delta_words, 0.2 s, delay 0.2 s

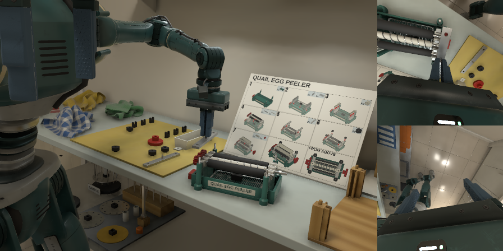R -123 61 358, 0 100 0, -16 0 -99, 110. L 62 316 1004, 0 100 1, -90 0 43, 4. Base. Camera 1304, 1 28 96, 100 -4 0

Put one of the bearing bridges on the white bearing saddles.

R right 0 L right 7 down 11 near 28 ccw 2 close 4 B500500500
